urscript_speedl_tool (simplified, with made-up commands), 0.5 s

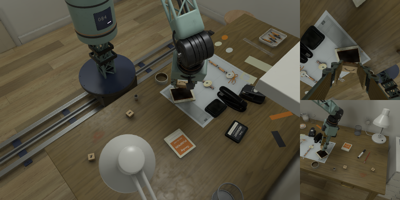R 137 719 636, 3 91 41, -99 -2 13, 48. Camera 833, -1 80 60, 100 1 0

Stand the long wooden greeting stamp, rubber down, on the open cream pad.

speedl(in_tool([-0.006, -0.011, 0.002, 0.01, -0.04, -0.01]), a=5)
rq_move(199)
